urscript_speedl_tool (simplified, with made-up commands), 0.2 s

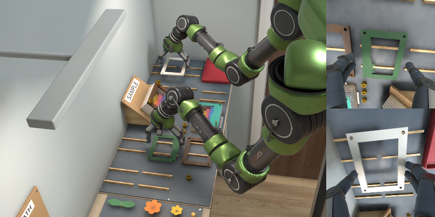R -33 1062 1592, -1 100 1, 97 1 -23, 104, tips 0 -60 145, 12 61 147, -12 61 147. L -79 1085 1118, 1 100 0, -97 1 24, 114, tips 0 66 145, 12 -64 147, -12 -65 147. Base. Camera 1128, -5 63 77, 100 8 0

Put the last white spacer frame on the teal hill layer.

right: speedl(in_tool([-0.170, 0.165, -0.035, 0.00, 0.00, 0.00]), a=5)
right: rq_move(74)
right: set_thumb([0.000, 0.000, 0.000])
right: set_index([0.000, 0.000, 0.000])
right: set_middle([0.000, 0.000, 0.000])
left: speedl(in_tool([-0.001, 0.004, -0.003, 0.00, 0.00, 0.00]), a=5)
left: rq_move(27)
left: set_thumb([0.000, -0.005, 0.000])
left: set_index([0.000, 0.000, 0.000])
left: set_middle([0.000, 0.000, 0.000])
set_base([0.000, 0.000, 0.00])
